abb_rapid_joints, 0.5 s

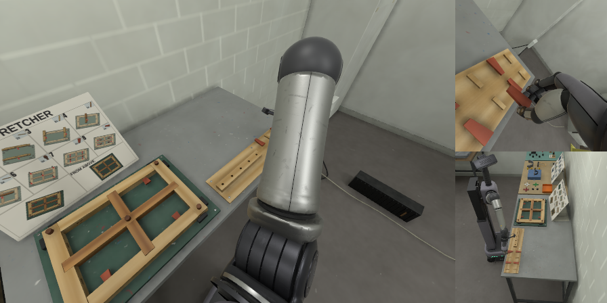R joints 160 42 -66 94 -62 -15 85, 193 -669 85, 0 0 -100, -17 -98 0, 16, tips 12 23 104, 20 50 106, 5 53 105, -8 36 47. Torso joints 775. Base. Head -56 48. Camera 94 -69 588, 37 -55 -75, -83 -56 0
MoveAbsJ [160.2,41.8,-66.2,94.1,-61.9,-15.4,85.4], vmax, fine, tool0;
g_MoveTo 16.3;
Set_thumb [12.3,22.9,104.3];
Set_index [20.0,50.5,105.5];
Set_middle [5.4,53.2,105.0];
Set_ring [-8.2,35.7,46.6];
Set_torso [775.4];
Set_base [0.0,0.0,0.0];
Set_head [-56.2,48.1];

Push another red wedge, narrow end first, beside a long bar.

MoveAbsJ [167.4,34.6,-68.8,93.8,-45.7,-22.6,66.0], vmax, fine, tool0;
g_MoveTo 1.8;
Set_thumb [13.4,32.8,101.8];
Set_index [19.0,45.0,103.7];
Set_middle [5.5,50.3,104.2];
Set_ring [-8.1,35.8,46.5];
Set_base [-0.1,0.0,0.0];
